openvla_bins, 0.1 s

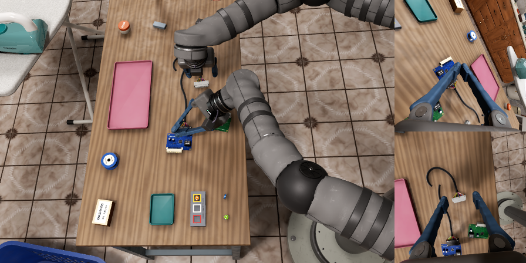R 14 -190 1132, 12 11 99, 99 -2 -12, 66. L -57 -3 1050, -70 43 57, -61 -78 -16, 0. Camera 1027, -10 -41 -91

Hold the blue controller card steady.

128 128 128 128 128 128 135 127 129 128 128 128 128 0
